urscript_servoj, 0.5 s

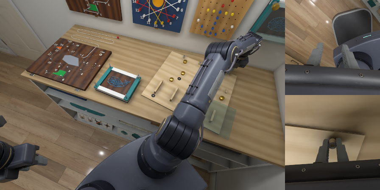R joints 66 56 -41 35 32 76 -34, 188 -808 31, 0 0 -100, -81 -58 -1, 15. L joints -17 -13 3 129 -19 71 7, 253 198 222, 0 0 -100, -34 -94 0, 40. Torso joints 511. Base. Head -36 58. Camera 27 -43 690, 43 -31 -85, -59 -81 0
servoj([1.1454, 0.9709, -0.7116, 0.6194, 0.5654, 1.3207, -0.5862]) # right
rq_move(221) # right
servoj([-0.2883, -0.2196, 0.0557, 2.2543, -0.3351, 1.2476, 0.1268]) # left
rq_move(161) # left
set_torso([0.511])
set_base([0.000, 0.000, 0.0000])
set_head([-0.6270, 1.0155])

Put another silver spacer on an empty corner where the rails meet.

servoj([0.9811, 0.7757, -0.7923, 0.8486, 0.5225, 1.3266, -0.5988]) # right
rq_move(233) # right
servoj([-0.2881, -0.2200, 0.0553, 2.2538, -0.3350, 1.2482, 0.1258]) # left
set_base([0.000, 0.000, 0.0003])
set_head([-0.6254, 1.0146])
